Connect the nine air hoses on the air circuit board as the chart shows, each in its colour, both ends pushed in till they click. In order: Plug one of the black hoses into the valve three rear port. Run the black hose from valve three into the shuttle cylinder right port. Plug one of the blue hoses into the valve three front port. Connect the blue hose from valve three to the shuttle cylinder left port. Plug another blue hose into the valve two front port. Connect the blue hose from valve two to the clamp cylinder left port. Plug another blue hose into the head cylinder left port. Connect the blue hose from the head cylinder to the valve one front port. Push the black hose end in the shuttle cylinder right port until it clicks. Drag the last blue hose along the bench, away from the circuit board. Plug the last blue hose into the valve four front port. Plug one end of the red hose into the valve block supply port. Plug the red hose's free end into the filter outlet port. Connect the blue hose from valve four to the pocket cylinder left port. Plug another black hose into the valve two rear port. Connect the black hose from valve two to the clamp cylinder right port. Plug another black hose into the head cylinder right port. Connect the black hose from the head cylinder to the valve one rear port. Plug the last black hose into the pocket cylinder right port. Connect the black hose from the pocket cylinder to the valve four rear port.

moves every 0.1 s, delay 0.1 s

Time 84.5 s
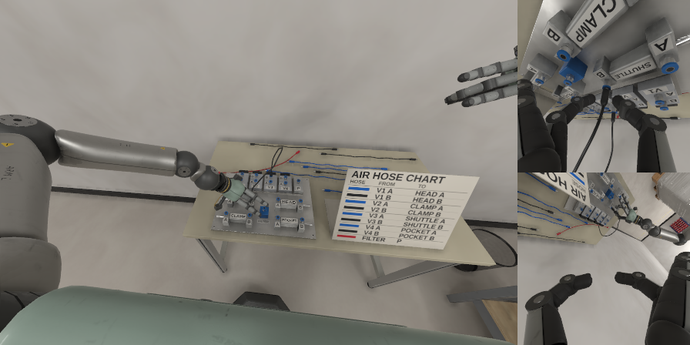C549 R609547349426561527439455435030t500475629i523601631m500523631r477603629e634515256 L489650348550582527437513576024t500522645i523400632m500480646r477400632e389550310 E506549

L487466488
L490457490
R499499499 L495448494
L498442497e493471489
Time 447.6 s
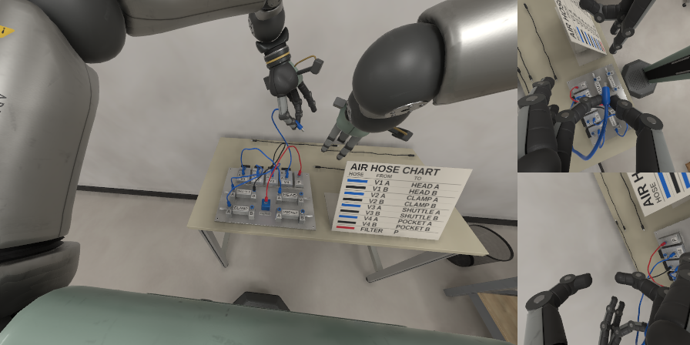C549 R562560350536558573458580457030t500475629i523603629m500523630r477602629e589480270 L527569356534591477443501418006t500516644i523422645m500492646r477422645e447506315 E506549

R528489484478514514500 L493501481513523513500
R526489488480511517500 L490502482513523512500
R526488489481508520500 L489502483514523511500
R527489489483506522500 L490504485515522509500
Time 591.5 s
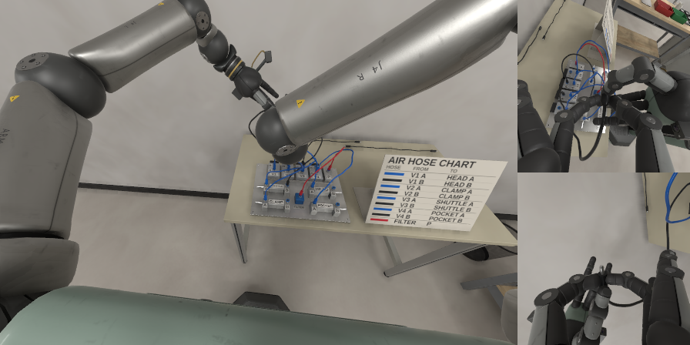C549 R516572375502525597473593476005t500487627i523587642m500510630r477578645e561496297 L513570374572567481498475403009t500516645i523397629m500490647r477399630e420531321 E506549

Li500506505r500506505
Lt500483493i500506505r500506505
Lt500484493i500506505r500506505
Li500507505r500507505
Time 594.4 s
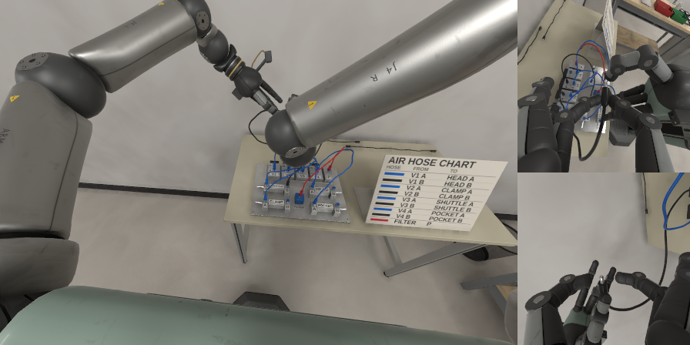C549 R521573374502525597473593476031t500475629i523602629m500523630r477602629e566496296 L514570374572566481498475403006t500515644i523421645m500491646r477422645e420531321 E506549

R551485491499501500500e568499479 L506500492504506503500
R551477490496506500500e560497473 L510501487507511505500
R546471490493511499500e536489470 L514501483511516507500
R536468490489516499500e506477470 L515501479513520509500
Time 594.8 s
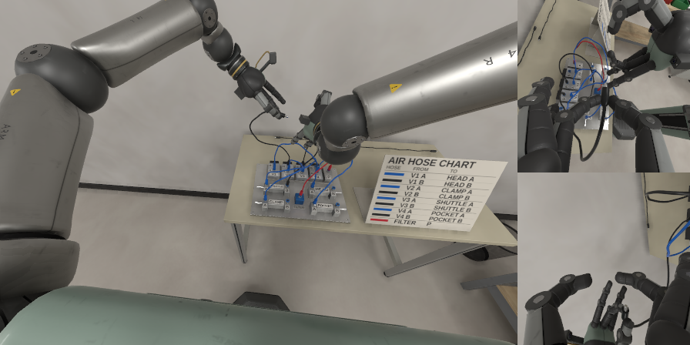C549 R542567371506527596473593475031t500475629i523602629m500523631r477602629e590494288 L515571371567571479489481402006t500515644i523421645m500491646r477422645e423527321 E506549

R529467489485520500500e489473474 L514502478514522510500
R525467489482522502500 L511503478514523511500
R526470490480521504500 L508504479514523512500
R527475490479519507500e496490487 L504505481513523512500e532468483
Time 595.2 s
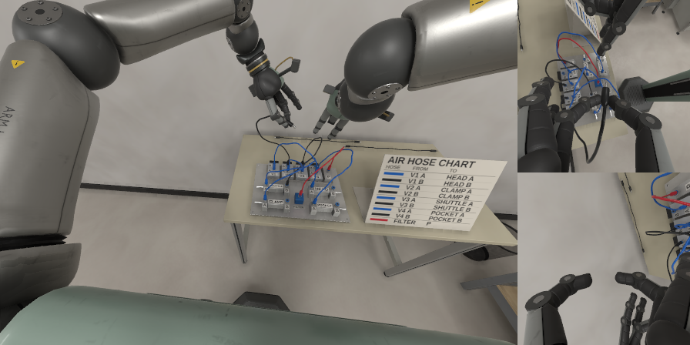C549 R557554367529546584465587465031t500475629i523602629m500523631r477602630e591484276 L521573363548584476460496408006t500515644i523421645m500491646r477422645e437516320 E506549

R528480490479517511500e494489486 L498507483513523513500e529468481
R528483489479514514500e499492487 L492508482513523514500e525474482
R527485489480512517500e507499494 L491509481513523513500e521479484
R528487489482509520500e515506499 L494511480514523512500
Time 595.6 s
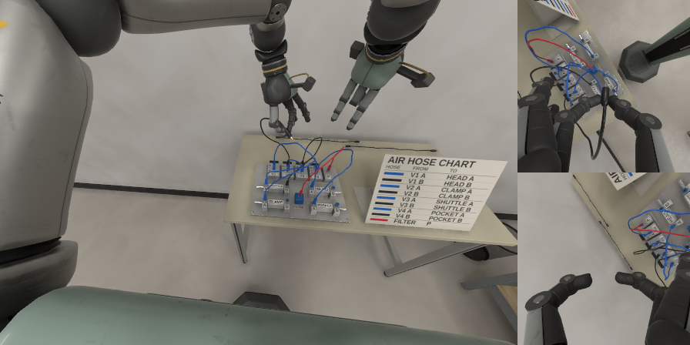C549 R569546363537574556443566451031t500475629i523602629m500523631r477602630e590480268 L520576356523595481431502427006t500515644i523421645m500491646r477422645e448503312 E506549

R529490490483507522500 L497514479515523511500
R530491490485504524500 L500516477515522509500
R529491490488503526500e516508497 L502517476516523508500
R527493490491501526500e517508495 L503519476517523507500
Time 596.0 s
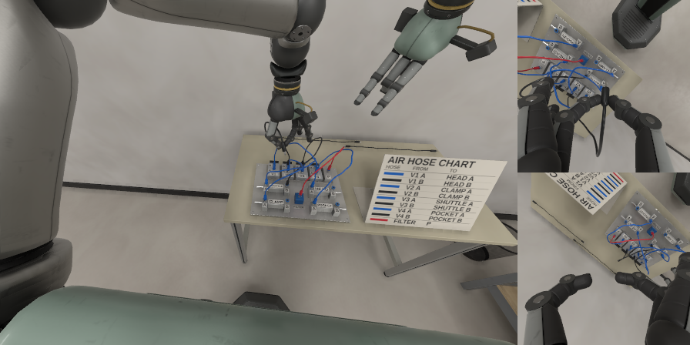C549 R580542359519592533424535445031t500475629i523602629m500523631r477602630e599483267 L518582349505600495412502452006t500515644i523421645m500491646r477422645e452496307 E506549

R526495489494500526500e522514498 L502522476517522505500e502496496
R526500489497499527500 L501526477518522503500
R526505490499498528500 L502531479518523501500
R525508490502498528500 L503535481516524500500
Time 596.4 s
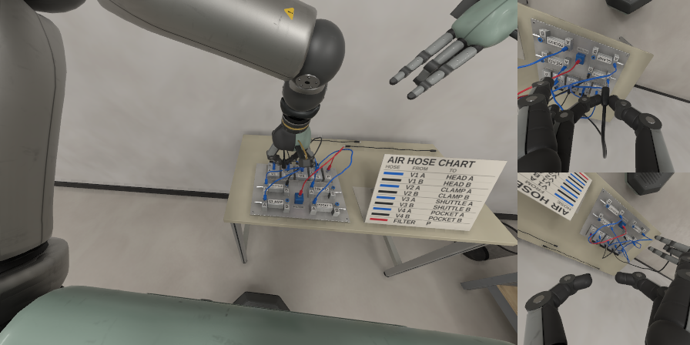C549 R592540355481596521417496444031t500475629i523602629m500523631r477602630e609489265 L519591339498598520401501484006t500515644i523421645m500491646r477422645e452493304 E506549

R525510490505498528500 L503540484514525500500e508509507
R523511489506498526500 L502545489510526499500e507517513
R519510490507498523500 L502550495507527498500e503526520
R512507493506499517500 L503553503504523498500e503534524
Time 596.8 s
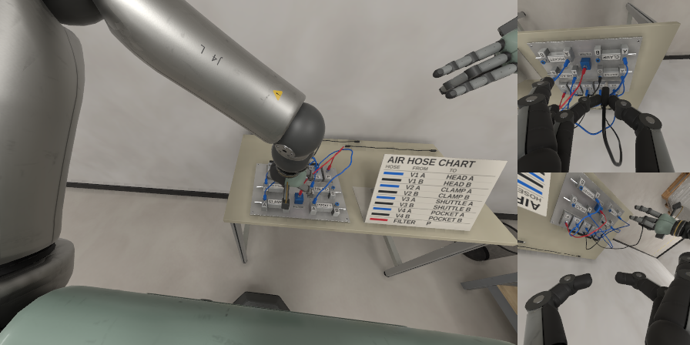C549 R604544351439576524430463439031t500475629i523602629m500523631r477602630e626504259 L521610332511591541403500526006t500515644i523421645m500491646r477422645e455497307 E506549

R506504496504500511500 L506552510503518499500
R501501498502500505500 L510548519502511499500
R499500498 L513542524501505499500
R498499498500500500500 L513534524e505542517
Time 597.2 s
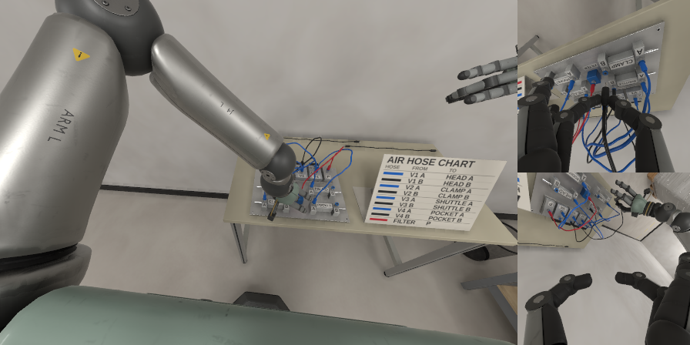C549 R608546349426562528438454436031t500475629i523602629m500523631r477602630e633513255 L525632336524588540414500551006t500515644i523421645m500491646r477422645e457512317 E506549

L511526521500500500500e499541515
L507517516e498530510
L504509509
L501502504
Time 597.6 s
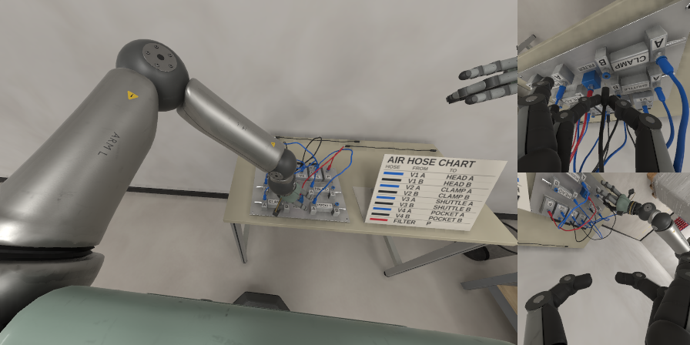C549 R608546349426561528438454436031t500475629i523602629m500523631r477602630e633513255 L530645345524588540415500553006t500515644i523421645m500491646r477422645e458528322 E506549

hold
L499499499
hold
hold
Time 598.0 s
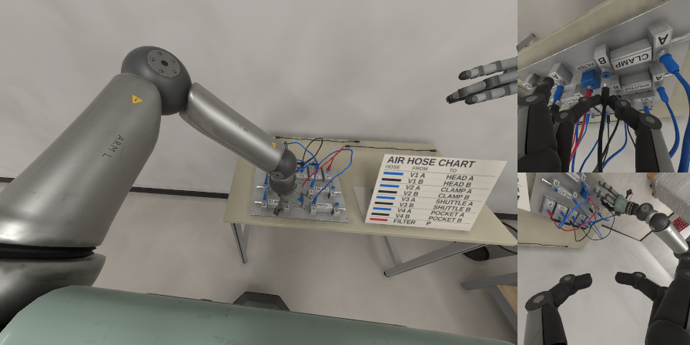C549 R608546349426561528438454436031t500475629i523602629m500523631r477602630e633513255 L531645347525588540415500553006t500515644i523421645m500491646r477422645e458529323 E506549

hold
R497499499
R496499499 L497499500
R496499499
hold
R498499498
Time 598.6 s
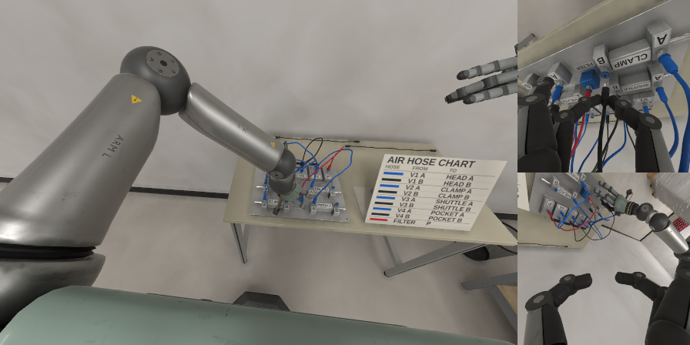C549 R608546349426561528438454436031t500475629i523602629m500523631r477602630e633514255 L530646347525588540415500553006t500515644i523421645m500491646r477422645e458529323 E506549

hold
hold
L499502498500500499500
L499505498499500498500e491513505
L498506498499500497500e487516506
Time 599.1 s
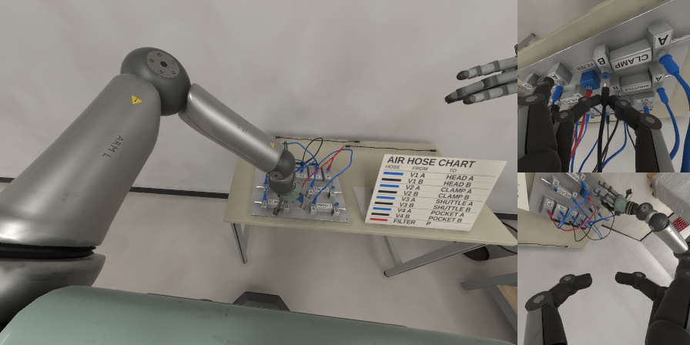C549 R608546349426561528438454436031t500475629i523602629m500523631r477602630e633514255 L530646347525588540415501553006t500515644i523421645m500491646r477422645e457529323 E506549

L497505499500500497500e488514505
L498503499500500498500
hold
hold
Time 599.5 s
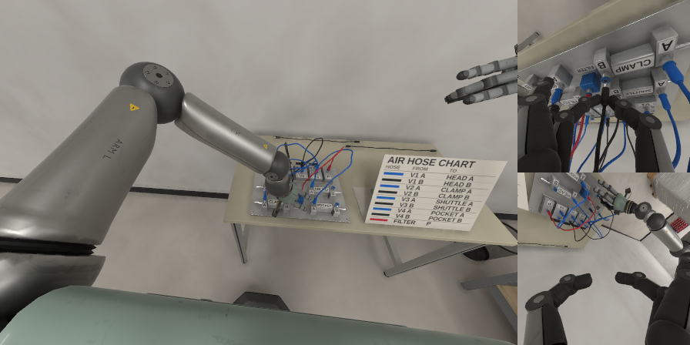C549 R608546349426562528438454436031t500475629i523602629m500523631r477602630e634514255 L530648346528588539415504552006t500515644i523421645m500491646r477422645e453535325 E506549

L500499498
hold
hold
L499499499
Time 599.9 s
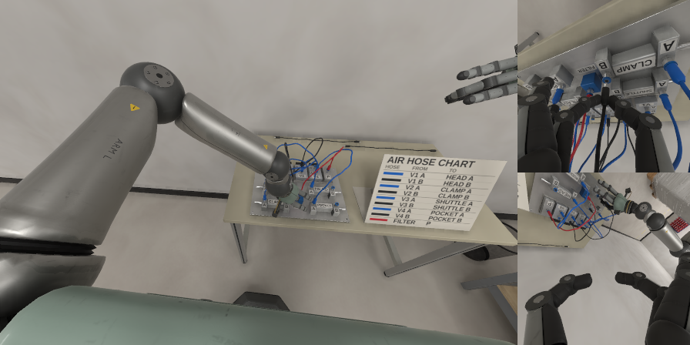C549 R608546349426561528438454436031t500475629i523602629m500523631r477602630e633514255 L530648346528588539415504552006t500515644i523421645m500491646r477422645e453535325 E506549

hold
hold
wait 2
L499501499
L499502499
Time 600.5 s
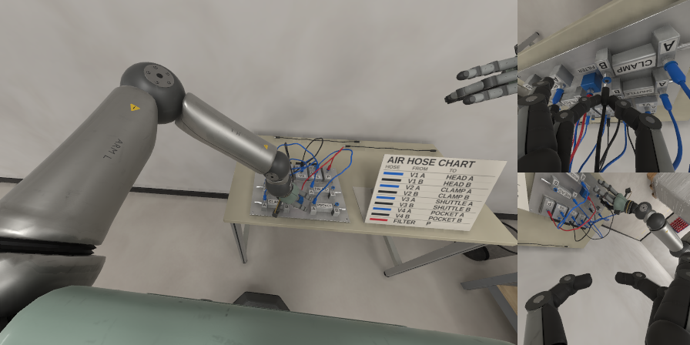C549 R608546349426561528438454436031t500475629i523602629m500523631r477602630e633514255 L531648346528588539415504552006t500515644i523421645m500491646r477422645e453535325 E506549

L499504499
L499504500
L498504499
L498503499
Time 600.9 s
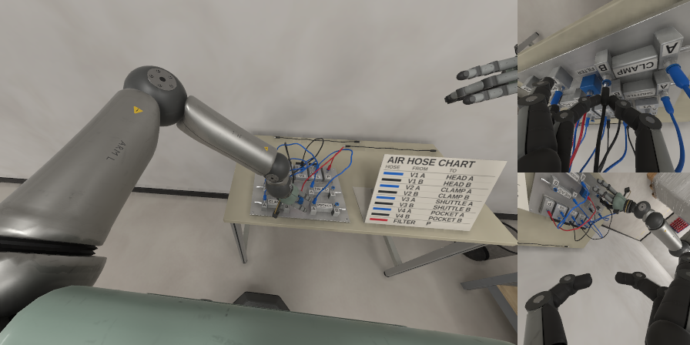C549 R608546349426561528438454436031t500475629i523602629m500523631r477602630e634514255 L531650346528588539415504552006t500515644i523421645m500491646r477422645e453536325 E506549

hold
hold
hold
Lt500481491m500528484r500500499
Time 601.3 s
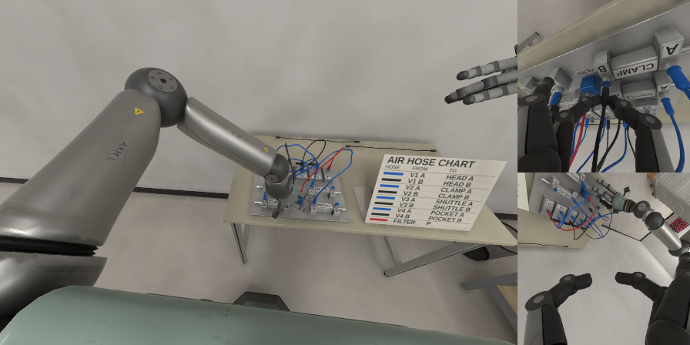C549 R608546349426561528438454436031t500475629i523602629m500523631r477602630e634514255 L531651346528587539415504552006t500515644i523421645m500491646r477422645e453537326 E506549

Lt500476488m500535477
L498501499t500475487i500501500m500536476
L498503499
L498505499
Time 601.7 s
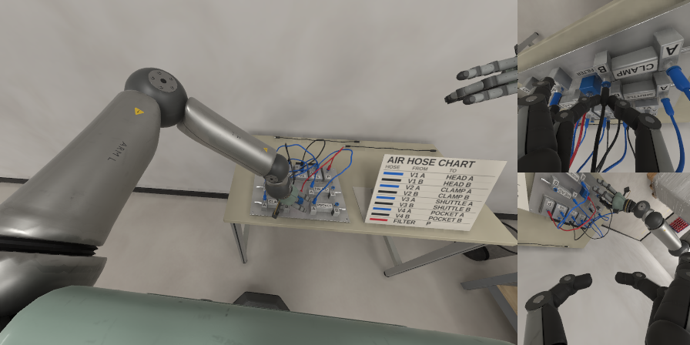C549 R608546349426561528438454436031t500475629i523602629m500523631r477602630e634514255 L531651346528587539415504552005t500514644i523422645m500491646r477423645e453537326 E506549

L498508499m500537475
L498509499
L498510499e497514502
L498510498e496515502
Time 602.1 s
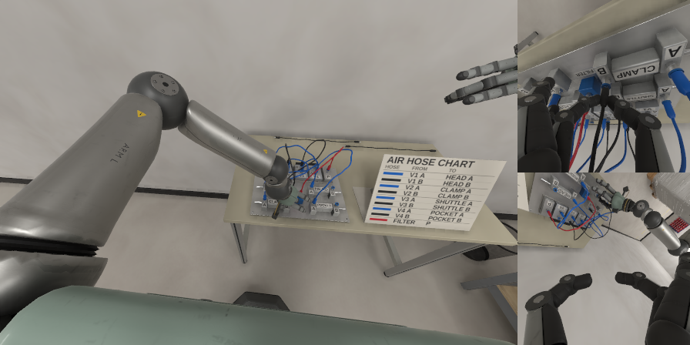C549 R608546349426561528438454436031t500475629i523602629m500523631r477602630e634514255 L531653347529587540415504552005t500513643i523422645m500490646r477422645e453538326 E506549

L497509498e496514502
L497505498
L497501498
L498499498
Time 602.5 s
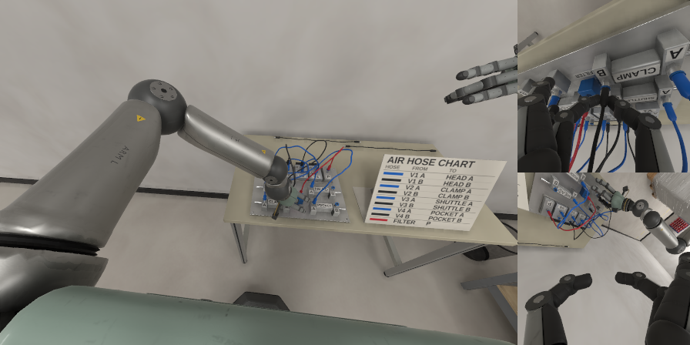C549 R608547349426561528438454436031t500475629i523602629m500523631r477602630e634514255 L531653347529587540415504552005t500513643i523422645m500490646r477422645e451542327 E506549

L498498498
hold
hold
Lt500488495m500521490
Lt500500499m500501500
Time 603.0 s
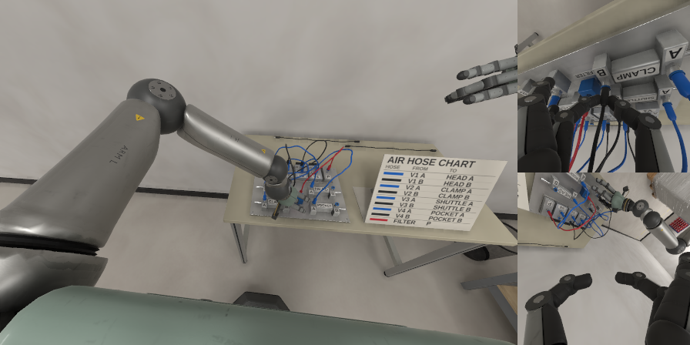C549 R608546349426561528438454436031t500475629i523602629m500523631r477602630e633514255 L531653346529587539415504552005t500513644i523422645m500490646r477422645e451542326 E506549

Lt500501500m500499500
hold
Lt500500499m500500499
Lt500501500i500498499m500500499r500498499
Lt500505500i500495498m500495499r500495498
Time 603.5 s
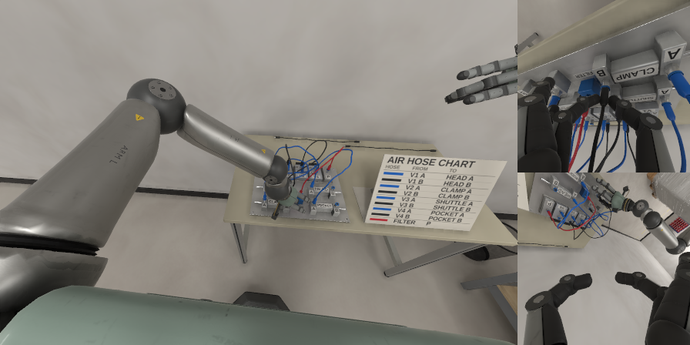C549 R608546349426561528438454436031t500475629i523602629m500523631r477602630e634514255 L530653346528588539415504552010t500515644i523422645m500487647r477422645e451542326 E506549

Lt500509501i500487493m500492500r500486493
Li500486492m500492500r500485492
Lt500504501i500487492m500495500r500487492
L498498498i500488491m500499500r500488491
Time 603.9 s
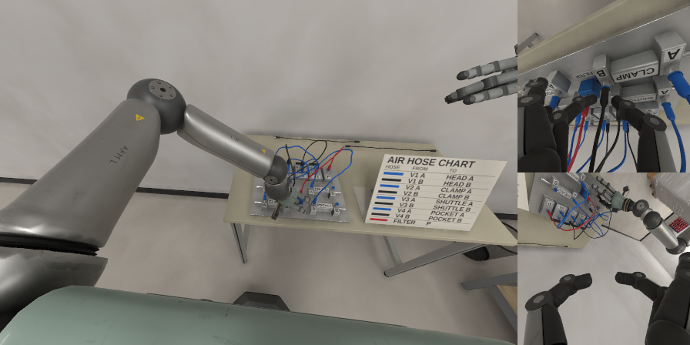C549 R608546349426561528438454436031t500475629i523602629m500523631r477602630e634514255 L530653346528588539415504552023t500522644i523412640m500481646r477411639e451542326 E506549

L497496496t500499500i500490492r500491493
L495494491i500492494r500493494
L492492485
L491490479t500499500
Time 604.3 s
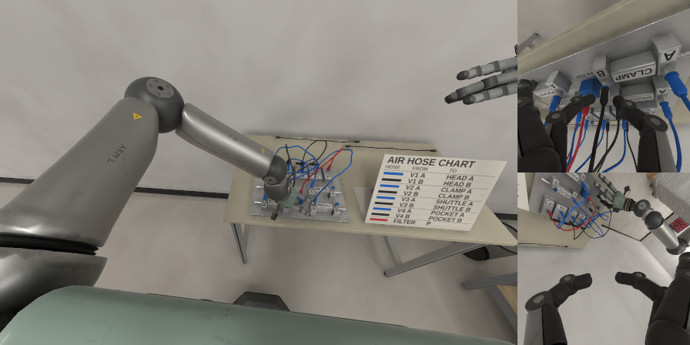C549 R608546349426561528438454436031t500475629i523602629m500523631r477602630e634514255 L530652345528587539415504552025t500523645i523401632m500480646r477400631e450541326 E506549

L490488472e498491499
L491486467e502488498
L492485464r500499500e506487497
L493478466500500500500e506483496
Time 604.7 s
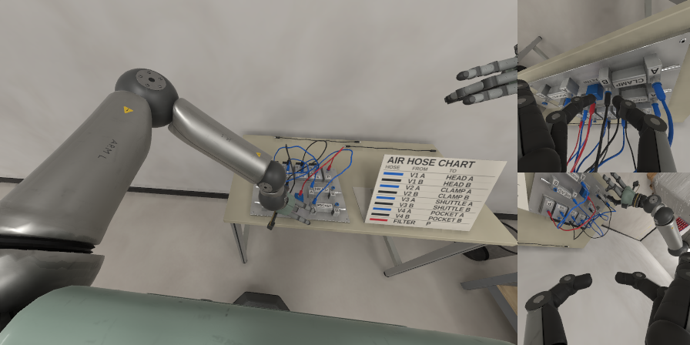C549 R608547349426561527438454436031t500475629i523602629m500523631r477602630e634514255 L526647334529587539415504553024t500522645i523398629m500480646r477398629e449537326 E506549

L494468474e503476494
L496456483e496467492
L498446492e490462489
L499438497500500500500e484456485
